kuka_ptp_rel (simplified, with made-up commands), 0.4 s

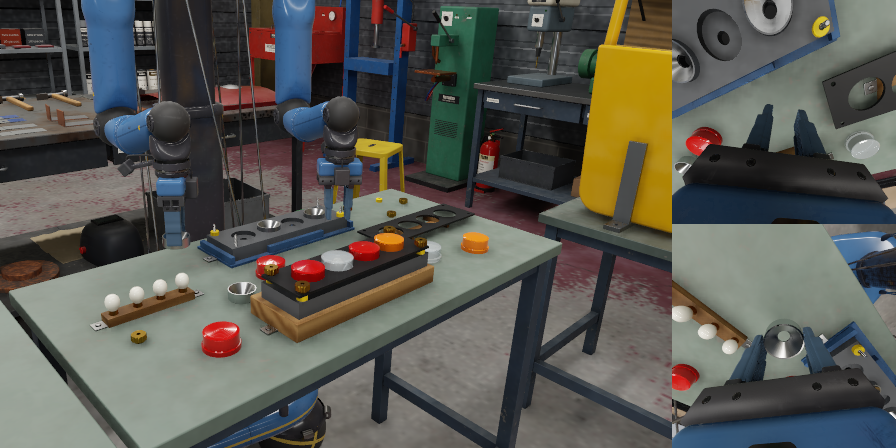R joints -5 -13 121 0 -108 -61, 346 -195 89, 0 -1 -100, -91 41 0, 52. L joints -9 -8 116 0 -108 -15, 374 168 84, 0 0 -100, 40 91 0, 32. Torso joints 769. Base. Camera 1415 -510 525, -79 51 -35, 53 85 3

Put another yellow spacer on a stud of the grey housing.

R: PTP_REL {A1 -21.03, A2 -0.32, A3 1.77, A4 0.03, A5 -1.40, A6 21.04}
R: GRIP(46.2)
L: PTP_REL {A1 -5.05, A2 9.88, A3 -12.88, A4 0.01, A5 2.97, A6 16.10}
